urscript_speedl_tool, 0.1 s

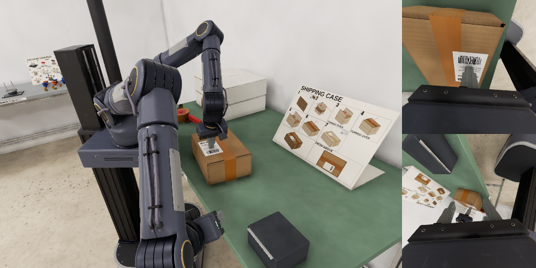R -26 455 390, 26 58 78, -91 42 -1, 66. L -3 494 809, -9 94 33, -96 0 -27, 0. Base. Camera 621, -4 48 88, 100 9 0

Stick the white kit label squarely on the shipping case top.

speedl(in_tool([0.000, 0.000, 0.000, 0.00, 0.00, 0.00]), a=5) # right
rq_move(102) # right
speedl(in_tool([0.028, -0.001, 0.026, 0.00, 0.00, 0.00]), a=5) # left
rq_move(254) # left
set_base([0.000, 0.000, 0.00])
